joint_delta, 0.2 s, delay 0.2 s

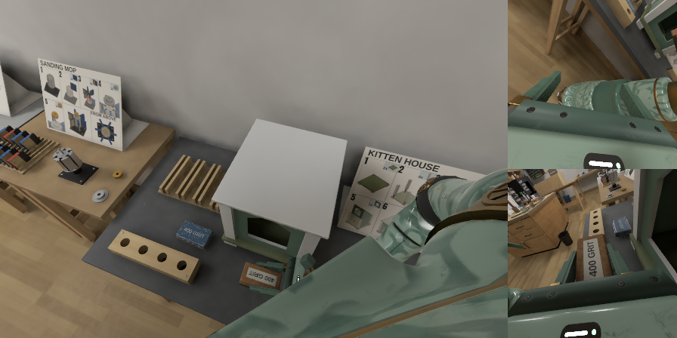R joints 24 46 -112 88 -84 -61 -15, 238 -141 946, 66 69 -28, 70 -71 -11, 52. L joints -45 36 -2 77 -57 49 -118, 110 351 887, 54 -58 -62, -41 -82 40, 110. Torso joints 586. Base. Head -30 51. Camera 80 -38 1618, 55 -31 -78, -50 -87 0

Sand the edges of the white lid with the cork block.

R446565567693635399436490 L500500500500500499501500 B500500500
